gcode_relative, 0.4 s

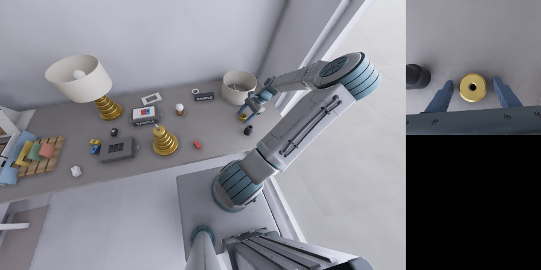R 443 -211 19, -8 51 -85, 99 16 0, 68. Base. Head -12 59. Camera -10 135 657, 51 -11 -85, -21 -98 0

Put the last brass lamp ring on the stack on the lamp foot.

G91 G1 X-0.4 Y0.2 Z-0.4 A0.0 B0.0 C0.0 S32.1
